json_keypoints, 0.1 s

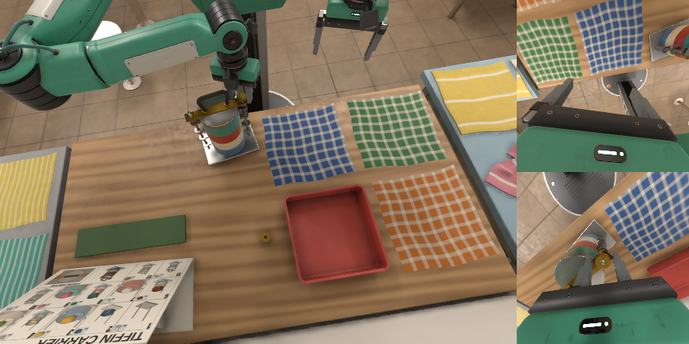R 376 -49 229, -1 1 -100, 42 91 0, 38. L 376 208 331, 0 -1 -100, -36 -93 1, 110. Base. Camera 816 -29 763, -36 -1 -93, 14 99 -6
{"right": {"points": [376.6, -49.7, 349.2, 363.6, -75.4, 229.1, 388.3, -22.5, 229.3]}, "left": {"points": [375.9, 208.6, 450.6, 352.4, 146.9, 331.2, 398.7, 268.4, 330.1]}, "base": [0.0, 0.0, 0.000]}

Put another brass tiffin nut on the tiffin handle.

{"right": {"points": [376.6, -49.7, 353.0, 363.5, -75.4, 232.9, 388.3, -22.5, 233.1]}, "left": {"points": [375.8, 208.5, 450.6, 352.4, 146.7, 331.2, 398.6, 268.2, 330.1]}, "base": [0.2, 0.1, 0.000]}
